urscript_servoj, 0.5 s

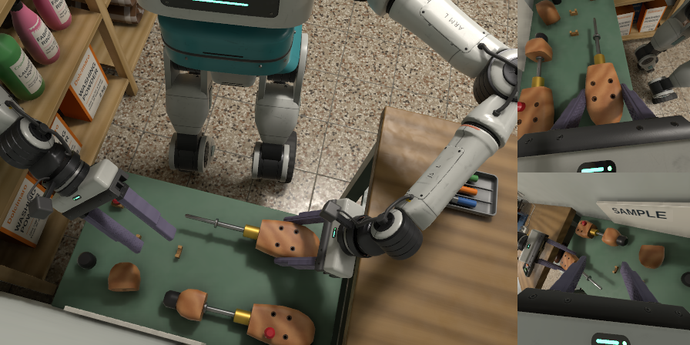R joints 123 42 -139 109 -36 16 14, 521 -77 121, 32 66 -68, 21 -75 -63, 76. L joints 89 53 -103 89 -55 62 -75, 478 170 36, -8 -58 -81, -99 14 0, 73. Torso joints 304. Base. Camera 689 103 907, -37 0 -93, -10 99 4
servoj([2.1391, 0.7366, -2.4308, 1.8942, -0.6298, 0.2741, 0.2529]) # right
rq_move(103) # right
servoj([1.5521, 0.9188, -1.8038, 1.5534, -0.9567, 1.0834, -1.3031]) # left
rq_move(110) # left
set_torso([0.304])
set_base([0.000, 0.000, 0.0000])

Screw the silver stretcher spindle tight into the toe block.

servoj([2.2933, 0.4600, -2.5653, 1.8432, -1.1042, 0.3878, 0.8348]) # right
servoj([1.5137, 0.9131, -1.8087, 1.5443, -0.9643, 1.0509, -1.3267]) # left
rq_move(130) # left
set_base([0.000, 0.000, 0.0002])
